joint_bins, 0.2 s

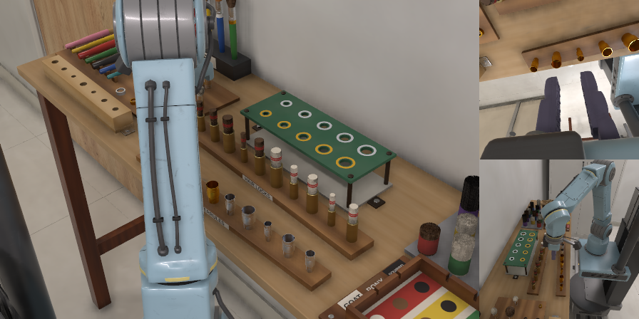R joints -51 19 6 94 -25 80 34, 337 391 159, 0 0 -100, 0 -100 0, 21. Torso joints 403. Base. Camera -193 -477 765, 48 64 -60, 78 -63 -5

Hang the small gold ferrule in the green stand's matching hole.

117 139 131 126 129 117 146 74 128 128 128 128
